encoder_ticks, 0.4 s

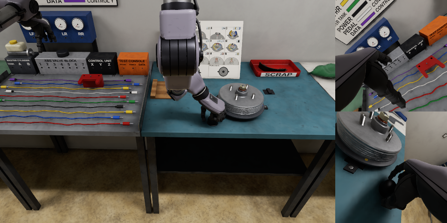R joints -30 2 77 -41 -61 124, 130 -387 20, 1 0 -100, -14 -99 -1, 36, tips 15 12 125, 24 82 125, 5 43 74, -11 40 66, -27 38 59. L joints -28 20 129 9 -62 14, 335 328 260, 0 0 -100, -100 0 0, 96, tips 15 12 123, 26 -105 124, 5 -106 125, -16 -106 122, -40 -102 103. Torso joints 746. Base. Camera -586 -227 635, 78 3 -63, 3 -100 -1
1706,2068,2928,1583,1359,3455,36,15,12,125,24,82,125,5,43,74,-11,40,66,-27,38,59,1728,2272,3512,2153,1337,2204,96,15,12,123,26,-105,124,5,-106,125,-16,-106,122,-40,-102,103,746,0,0,2048

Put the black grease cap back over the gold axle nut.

1706,2068,2928,1583,1358,3455,9,15,26,125,22,67,125,5,44,74,-11,40,66,-27,38,59,1728,2272,3512,2153,1337,2204,96,15,12,123,26,-105,124,5,-106,125,-16,-106,122,-40,-102,103,746,0,0,2048
